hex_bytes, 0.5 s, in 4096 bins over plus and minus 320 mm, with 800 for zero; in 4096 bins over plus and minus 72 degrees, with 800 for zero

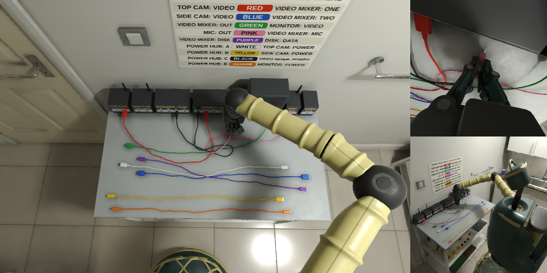R 109 1074 428, 0 100 0, 100 0 -1, 11. Base. Camera 1119, 0 94 33, 100 0 0

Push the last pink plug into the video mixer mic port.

816801800800800800FFC800800800
